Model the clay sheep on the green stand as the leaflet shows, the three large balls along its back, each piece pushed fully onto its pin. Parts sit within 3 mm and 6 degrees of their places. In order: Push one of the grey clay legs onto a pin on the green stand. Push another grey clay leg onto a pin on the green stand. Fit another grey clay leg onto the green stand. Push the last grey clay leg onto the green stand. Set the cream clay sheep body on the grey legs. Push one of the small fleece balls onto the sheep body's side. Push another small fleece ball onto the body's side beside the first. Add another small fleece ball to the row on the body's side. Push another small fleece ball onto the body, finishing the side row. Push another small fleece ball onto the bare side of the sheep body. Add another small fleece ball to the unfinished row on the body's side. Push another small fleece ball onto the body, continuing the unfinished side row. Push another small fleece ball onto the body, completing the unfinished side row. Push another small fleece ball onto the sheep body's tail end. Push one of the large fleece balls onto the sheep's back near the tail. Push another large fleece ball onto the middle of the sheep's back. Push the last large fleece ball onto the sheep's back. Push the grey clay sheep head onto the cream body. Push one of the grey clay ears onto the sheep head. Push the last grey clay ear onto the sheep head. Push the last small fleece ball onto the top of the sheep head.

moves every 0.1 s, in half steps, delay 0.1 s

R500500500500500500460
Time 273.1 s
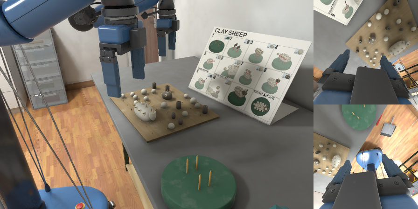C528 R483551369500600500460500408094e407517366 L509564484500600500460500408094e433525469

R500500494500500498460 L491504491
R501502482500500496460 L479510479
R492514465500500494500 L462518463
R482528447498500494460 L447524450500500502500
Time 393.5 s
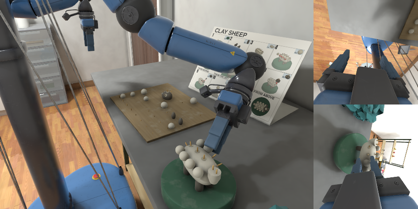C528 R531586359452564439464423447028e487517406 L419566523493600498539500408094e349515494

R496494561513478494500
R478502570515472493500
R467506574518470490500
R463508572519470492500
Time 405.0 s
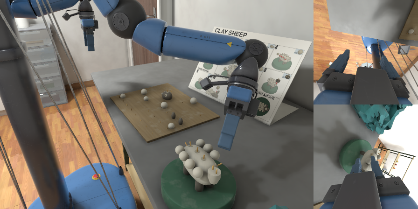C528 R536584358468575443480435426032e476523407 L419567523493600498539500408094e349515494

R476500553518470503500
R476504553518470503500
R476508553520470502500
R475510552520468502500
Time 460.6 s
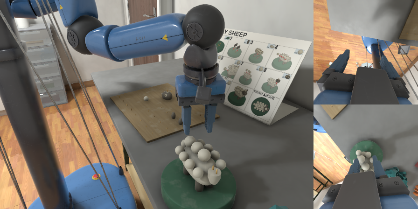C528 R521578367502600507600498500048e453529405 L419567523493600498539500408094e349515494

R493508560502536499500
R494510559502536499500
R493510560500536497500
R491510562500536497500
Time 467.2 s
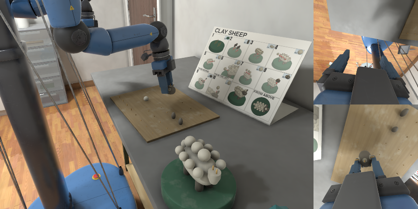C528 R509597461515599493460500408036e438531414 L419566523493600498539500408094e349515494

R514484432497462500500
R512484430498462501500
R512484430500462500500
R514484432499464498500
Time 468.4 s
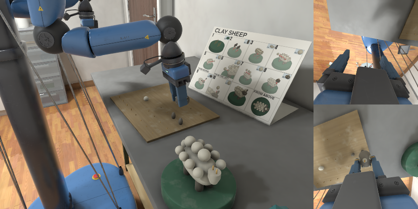C528 R517587415514599506543499410036e430531415 L419566523493600498539500408094e349515494

R514484432500462500500
R512484433498462501500
R511484431497462500500
R511484431499464498500
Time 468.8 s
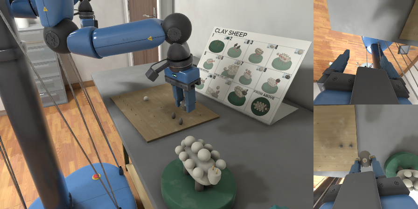C528 R520583400512599510568500426036e437531414 L419566523493600498539500408094e349515494

R511484434500464500500
R511484434498462501500
R511482434498462501500
R511484434500464500500
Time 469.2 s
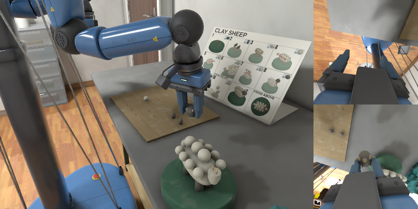C528 R522580385509599513586499448036e447531410 L419566523494600498539500408094e349515494

R511484434500464500500
R509484433498462501500
R509484433498462501500
R511484434500464500500
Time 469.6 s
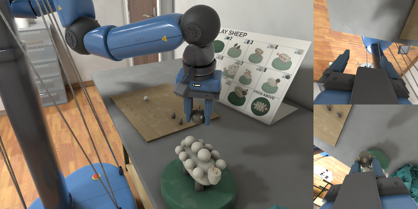C528 R525577370504599515597500475036e456529402 L419566523493600498539500408094e349515494

R511488434500464500500
R509490433500462500500
R508492434500462500500
R506496435500464500500
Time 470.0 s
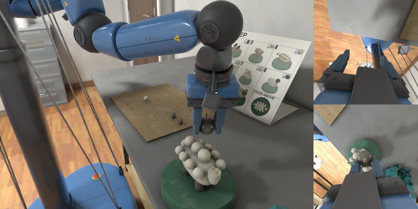C528 R527574355500599516600500503036e465524393 L419566523493600498539500408094e349515494

R506500438500464500500
R506502441500466500500
R505506447500472500500
R503512456500476500500
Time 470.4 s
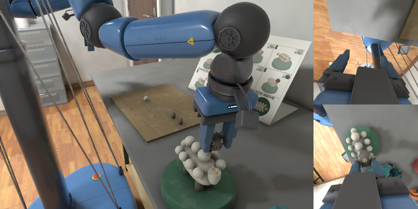C528 R528575342495598517596500529036e472519384 L419566523493600498539500408094e349515494

R501520470500484500500
R502522483500490500500
R501514492
hold
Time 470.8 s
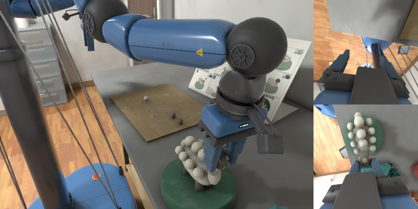C528 R529579336493598517592500540036e475517380 L419566523493600498539500408094e349515494

hold
hold
hold
R500506503497500500500
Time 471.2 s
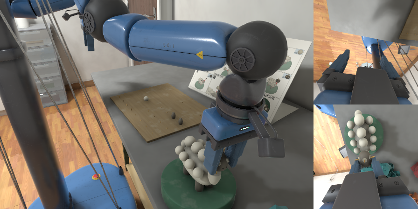C528 R529579336493598516592500540036e474517381 L419566523493600498539500408094e349515494

R500512503
R500514503497502500500
R501514502
R500514503
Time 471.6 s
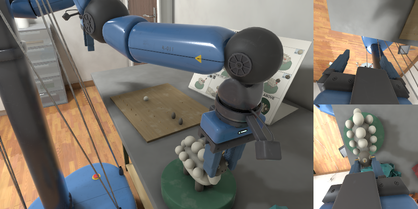C528 R529583336493599514592501539036e474517382 L419566523493600498539500408094e349515494

R500512503
R498512501
R498508501
hold
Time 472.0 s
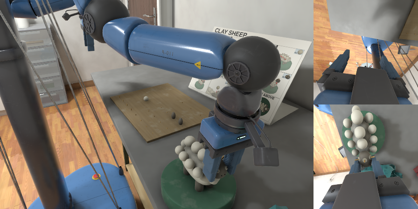C528 R529585336493599514592501539036e474517381 L419566523493600498539500408094e349515494

R498502501
hold
hold
R498502501500500500510
R498502501500500500506
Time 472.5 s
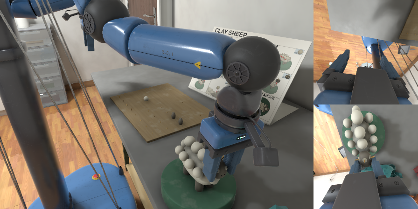C528 R529585336493599514592500539036e474517382 L419567523493600498539500408094e349515494

hold
hold
hold
hold
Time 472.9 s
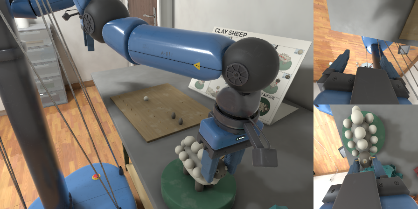C528 R528585336493599514592501539042e474517382 L419566523493600498539500408094e349515494

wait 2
R500480500
R501460504500502500500
R499454527502510499500
R494456552504520499500
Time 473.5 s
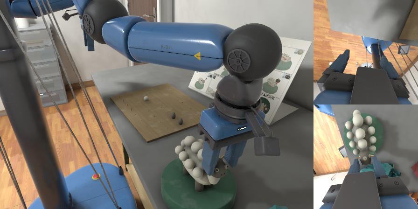C528 R529578339494599515593500536042e472519384 L419566523493600498539500408094e349515494

R490472573504528499500
R491488580504532499500
R493498555504520502500
R497500518503506500500
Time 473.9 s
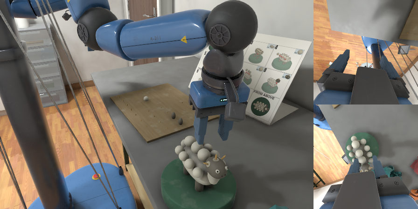C528 R527574353498598518598499518042e466524392 L418567523493600498539500408094e349515494

hold
hold
hold
hold
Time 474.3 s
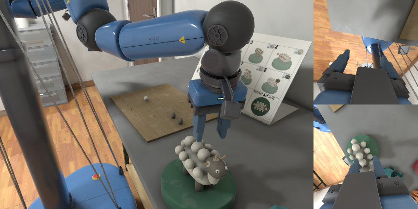C528 R527574353498598519598498517042e466524392 L419566523493600498539500408094e349515494

R496500542503516500484
R492504582504532499500
R486512597504536499500
R486518597506536498500
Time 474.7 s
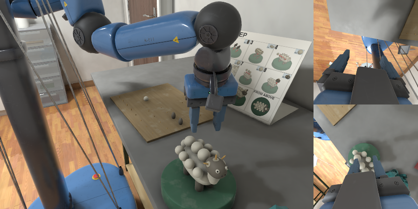C528 R525576367502598521600498498039e458528400 L419566523493600498539500408094e349515494

R486524597506536498500
R487528594506536498500
R484532594509536498500
R485532595509536498500
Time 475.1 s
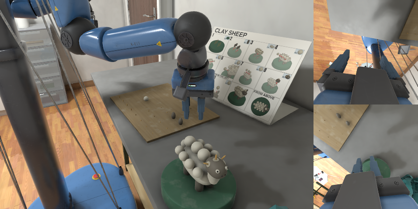C528 R522582388510597523596497471026e445531411 L419566523493600498539500408094e349515494

R484530596506536498500
R484530596506536498500
R482530598506536498500
R482530595506536498500
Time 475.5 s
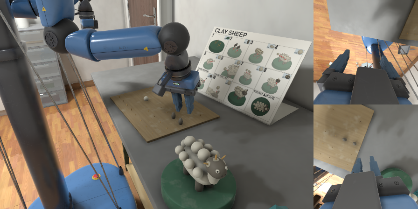C528 R518588410518596523584498446026e431531416 L419566523493600498539500408094e349515494

R483530592507534496500
R483532586507532496500
R484532572506528498500
R489532556504522499500
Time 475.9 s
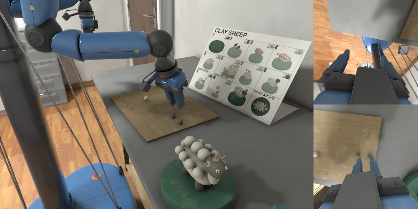C528 R514595428525594522568499427026e421529414 L419566523493600498539500408094e349515494

R494530536503514497500
R497528518502506499500
R499516508
R500504503
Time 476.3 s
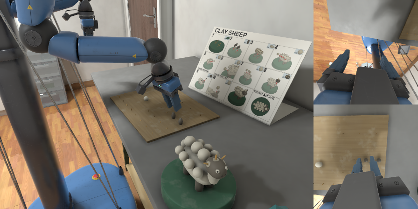C528 R513601434527594521563499422026e420529412 L419566523493600498539500408094e349515494

hold
hold
R500516500500502500500
R498530501
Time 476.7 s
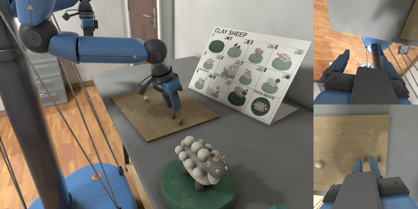C528 R513602434527594521563500422026e420529412 L419566523493600498539500408094e349515494

R498532501
R500528500
R500522500
R500516500
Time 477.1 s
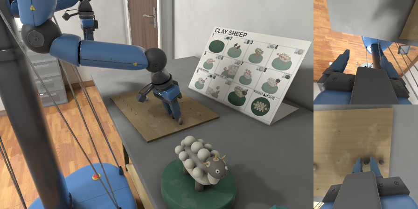C528 R513609434527594521562500422026e422530412 L419566523493600498539500408094e349515494

hold
hold
hold
R500500500500502500474
hold
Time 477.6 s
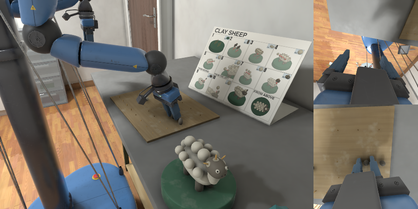C528 R513610434527594521562500422026e422530412 L419566523493600498539500408094e349515494

hold
hold
hold
hold
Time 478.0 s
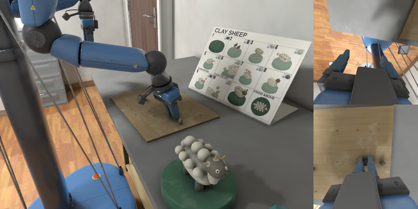C528 R513610434527594521562500421015e422530412 L419566523493600498539500408094e349515494

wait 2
R500480497
R502462493498500501500
R510454468494504508500
R520454442486510514500
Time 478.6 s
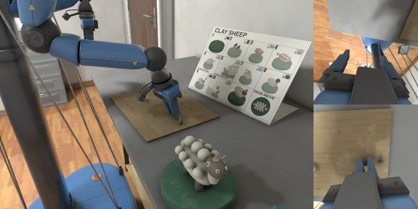C528 R513605432526595520561499421015e422530412 L419566523493600498539500408094e349515494

R526462422480512519500
R531472409477514522500
R534474402473516524500
R532474401473516524500
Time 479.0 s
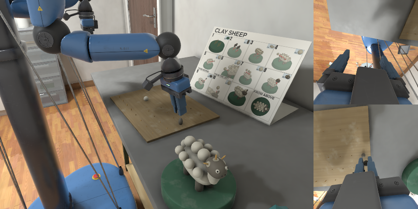C528 R519597415513599504554496416015e434531414 L419566523494600498539500408094e349515494

R531474402473516524500
R529474403473516524500
R529472403475516523500
R529472403475514523500
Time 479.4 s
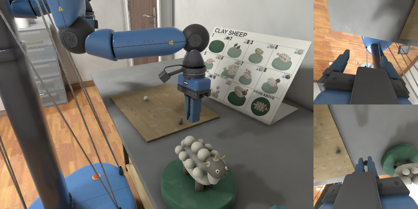C528 R526591394495599484545488411015e452530412 L419566523494600498539500408094e349515494

R529472403473514524500
R530470405473516524500
R532468406475516523500
R529468406475514523500
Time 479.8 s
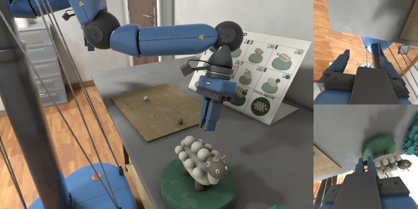C528 R532585373475591469537479409015e472525407 L419566523494600498539500408094e349515493

R526470409474514522500
R524472416475514520500
R519478425480512519500
R511484434484508516500
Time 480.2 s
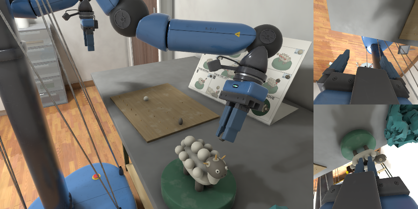C528 R538579353456579457531469410015e490513399 L419566523494600498539500408094e349515493

R499494452489506509500
R490502469494502505500
R490502485
hold
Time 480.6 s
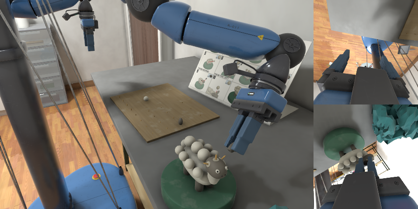C528 R537578344449572453531465412015e495509395 L419566523493600498539500408094e349515494

R500500500
hold
hold
R499502498
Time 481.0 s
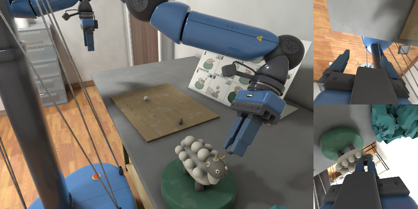C528 R537578344449573453531465412015e495509395 L419566523493600498539500408094e349515494

R493502498500502500500
R489504496
R488506495
R489506493
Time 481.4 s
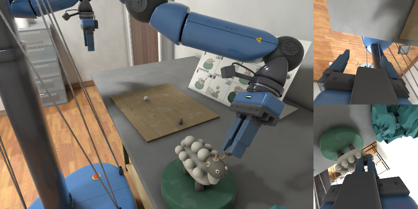C528 R535579343449573454530465411015e494510395 L419566523493600498539500408094e349515494

R489506493
R491506495
R492504496
R496502498
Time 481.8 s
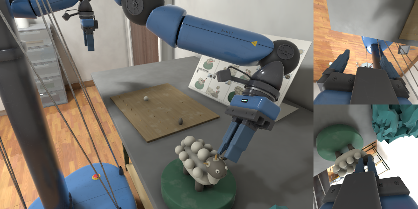C528 R533581342449573454530465411015e492511395 L419566523493600498539500408094e349515494

hold
hold
R500500500500500500510
R500500500500500500507
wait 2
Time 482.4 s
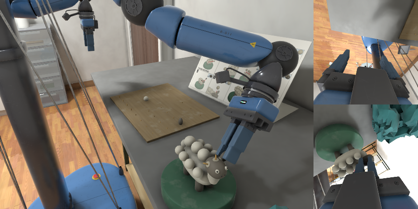C528 R533581342449572454530464411015e492511395 L419566523493600498539500408094e349515494

hold
hold
R500498500
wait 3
R514490507500500500505
